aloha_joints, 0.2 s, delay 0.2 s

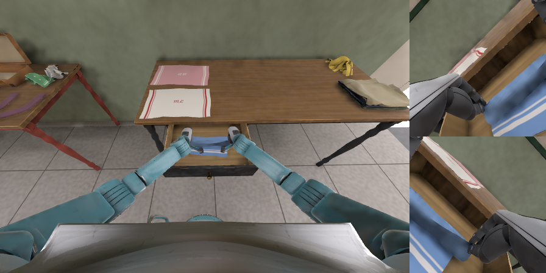R joints 29 16 -46 70 -13 -40 56, 568 -147 746, 24 0 -97, 97 3 24, 0, tips 15 31 124, 21 45 124, 4 43 123. L joints 30 8 -48 66 -21 -46 63, 560 88 746, 24 1 -97, -97 -2 -24, 0, tips 14 -42 123, 22 -47 125, 5 -43 123. Torso joints 355. Base. Head 0 55. Camera 124 0 1400, 57 0 -82, 0 -100 0
[0.521, 0.132, -0.833, 1.157, -0.371, -0.801, 1.095, 0.00, 0.014, -0.042, 0.123, 0.022, -0.047, 0.125, 0.005, -0.043, 0.123, 0.513, 0.286, -0.808, 1.219, -0.219, -0.692, 0.981, 0.00, 0.015, 0.031, 0.124, 0.021, 0.045, 0.124, 0.004, 0.043, 0.123, 0.355, 0.000, 0.000, 0.000, -0.001, 0.960]

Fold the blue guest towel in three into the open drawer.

[0.523, 0.130, -0.835, 1.144, -0.219, -0.857, 0.997, 0.00, 0.019, -0.074, 0.105, 0.017, -0.023, 0.110, 0.005, -0.035, 0.118, 0.529, 0.296, -0.839, 1.206, -0.053, -0.760, 0.893, 0.00, 0.019, 0.067, 0.107, 0.018, 0.023, 0.111, 0.006, 0.034, 0.118, 0.355, 0.000, 0.000, 0.000, -0.001, 0.959]
